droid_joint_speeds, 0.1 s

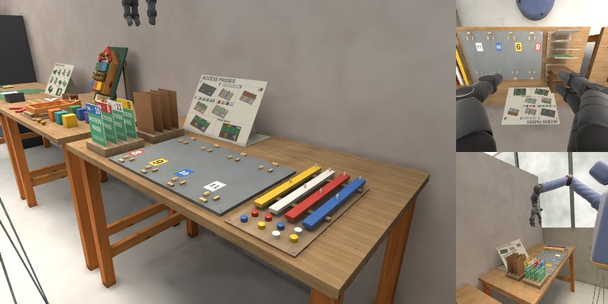R joints 136 17 -118 105 -67 39 84, 696 4 499, 0 0 -100, -2 100 0, 105, tips 0 -69 177, 15 59 178, -15 59 178. Torso joints 790. Base. Camera 111 -1090 444, 63 70 -35, 74 -67 -1

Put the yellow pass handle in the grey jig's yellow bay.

[-0.09, 0.24, -0.19, 0.12, 0.04, -0.20, -0.19, 0.43, 0.000, 0.026, 0.000, 0.000, -0.035, 0.000, 0.000, -0.035, 0.000, -0.009, 0.000, 0.000, 0.00]
